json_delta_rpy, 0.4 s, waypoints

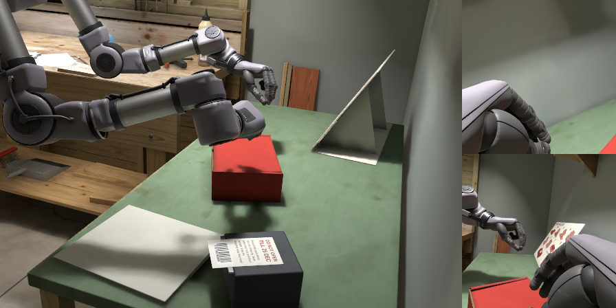R 536 -172 159, -6 69 -72, 71 54 46, 20, tips 15 30 124, 22 65 125, 5 64 125, -11 40 66, -27 37 60. L 643 77 163, 28 -54 -79, -77 37 -52, 0, tips 15 -42 123, 21 -54 125, 5 -49 125, -11 -41 61, -27 -39 55. Base. Camera 442 -1133 515, 9 92 -39, 100 -7 5

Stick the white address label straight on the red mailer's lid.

{"right": {"position": {"x": -3.0, "y": -86.3, "z": 15.9}, "rotation": {"roll": 1.2, "pitch": 25.9, "yaw": -12.0}, "thumb": {"thumb_x": 0.0, "thumb_y": 0.4, "thumb_z": 0.4}, "index": {"index_x": -0.1, "index_y": 0.5, "index_z": 0.3}, "middle": {"middle_x": 0.0, "middle_y": -0.1, "middle_z": 0.0}, "ring": {"ring_x": 0.0, "ring_y": 0.7, "ring_z": -0.4}, "little": {"little_x": 0.0, "little_y": 0.0, "little_z": 0.7}}, "left": {"position": {"x": 6.5, "y": -19.7, "z": 29.2}, "rotation": {"roll": 0.5, "pitch": -5.2, "yaw": -6.3}, "thumb": {"thumb_x": -0.6, "thumb_y": -1.1, "thumb_z": -0.5}, "index": {"index_x": 0.1, "index_y": 2.4, "index_z": -0.3}, "middle": {"middle_x": 0.0, "middle_y": 1.2, "middle_z": -0.6}, "ring": {"ring_x": 0.2, "ring_y": 0.0, "ring_z": 0.7}, "little": {"little_x": 0.2, "little_y": -0.1, "little_z": 0.0}}, "base": {"forward": 0.1, "left": 0.1, "turn_left": 0.0}}
